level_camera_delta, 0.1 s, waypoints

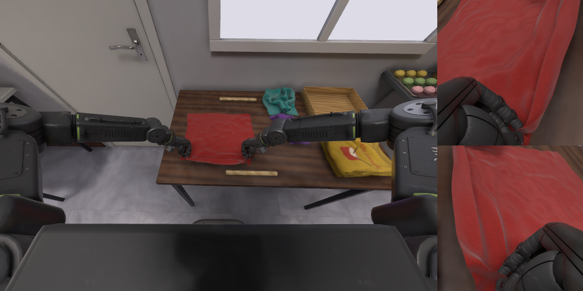R 129 586 306, -2 94 -34, -69 23 69, 0, tips 13 34 103, 17 47 105, 3 44 105, -10 38 101, -23 42 92. L -151 589 312, -1 94 -34, -68 -25 -68, 0, tips 13 -36 103, 18 -48 105, 3 -45 105, -10 -41 102, -23 -43 92. Base. Head 0 58. Camera 1369, 0 85 53, 100 0 0

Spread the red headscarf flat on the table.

R500501500501499499500t501512496i500493497m501497499r500503501l500500500 L500499501500499500501t502490497i499508497m500504498r500500500 B500500500 E500500
